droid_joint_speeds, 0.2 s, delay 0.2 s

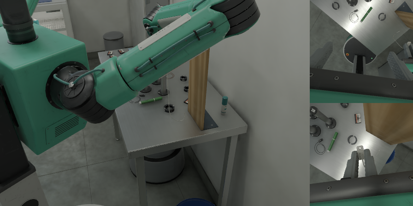R joints 126 35 -119 122 -96 63 79, 551 -122 319, 45 6 -89, 13 -99 0, 12. L joints 128 23 -104 80 -56 98 -124, 594 95 515, 0 0 -100, 0 -100 0, 110. Torso joints 674. Camera -253 -788 821, 60 57 -56, 67 -74 -3

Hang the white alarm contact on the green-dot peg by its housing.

[0.36, -0.28, -0.02, -0.01, -0.08, 0.59, 0.99, 1.00, 0.00, 0.00, 0.00, -0.01, 0.00, 0.00, -0.01, 0.00, -0.002]
